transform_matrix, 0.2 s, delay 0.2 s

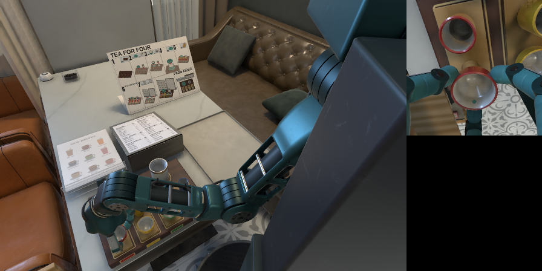R -21 450 91, 1 -1 -100, -1 -100 1, 41, tips 0 -28 152, 25 14 152, -26 15 152. Base. Camera -259 191 726, 72 8 -69, 13 -99 2
matrix: 1.000 -0.010 0.007 -0.021 -0.010 -1.000 -0.013 0.450 0.007 0.013 -1.000 0.091; gripper: 0.041; thumb: 0.000 -0.028 0.152; index: 0.025 0.014 0.152; middle: -0.026 0.015 0.152
base: 0.000 0.000 0.000

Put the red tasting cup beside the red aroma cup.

matrix: 1.000 0.000 0.000 -0.025 0.000 -1.000 -0.001 0.453 0.000 0.001 -1.000 0.081; gripper: 0.027; thumb: 0.000 -0.020 0.150; index: 0.013 0.008 0.148; middle: -0.015 0.008 0.148
